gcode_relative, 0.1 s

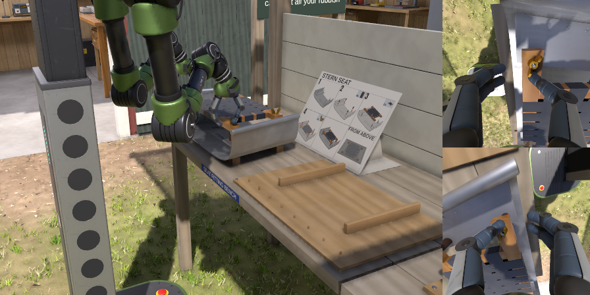R 411 78 926, -3 0 -100, -99 14 3, 37, tips 0 -28 145, 12 26 146, -12 26 147. L 415 489 928, -3 0 -100, 99 -15 -3, 38, tips 0 29 146, 12 -26 146, -12 -26 146. Base. Camera -248 -1276 1401, 40 85 -36, 90 -43 -2

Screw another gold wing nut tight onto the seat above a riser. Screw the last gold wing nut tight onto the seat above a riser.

T1 G91 G1 X-3.2 Y1.9 Z0.2 A0.0 B0.0 C0.0 S32.7
T2 G91 G1 X-3.3 Y2.4 Z0.2 A0.0 B0.0 C0.0 S23.1
